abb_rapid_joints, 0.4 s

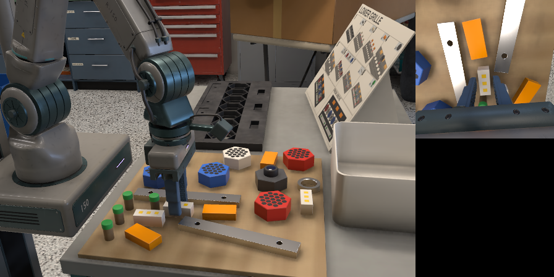R joints 13 16 -14 124 7 40 -32, 417 -173 866, 1 0 -100, -1 -100 0, 29. Torso joints 426. Camera 624 -800 1276, -21 89 -41, 98 21 -5
MoveAbsJ [13.4,16.3,-14.3,123.7,6.8,40.4,-31.7], vmax, fine, tool0;
g_MoveTo 29.1;
Set_torso [425.7];

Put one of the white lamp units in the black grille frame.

MoveAbsJ [13.2,15.5,-14.5,123.4,6.4,41.4,-31.4], vmax, fine, tool0;
g_MoveTo 0.1;
